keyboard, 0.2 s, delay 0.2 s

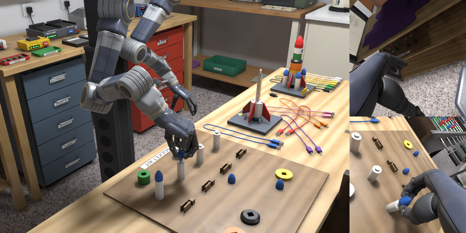R 11 531 826, 0 100 0, 99 0 -14, 14, tips 15 33 124, 24 62 125, 6 61 125, -10 42 56, -22 41 51. L 31 778 1595, 0 100 0, -92 0 40, 96, tips 15 12 123, 21 -106 124, 4 -106 125, -13 -107 122, -28 -104 102. Base. Camera 1428, -1 45 89, 100 1 0

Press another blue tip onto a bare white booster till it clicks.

R> f1 x14 thumb 0 3 -1 index 0 -2 0 middle 0 -2 -1
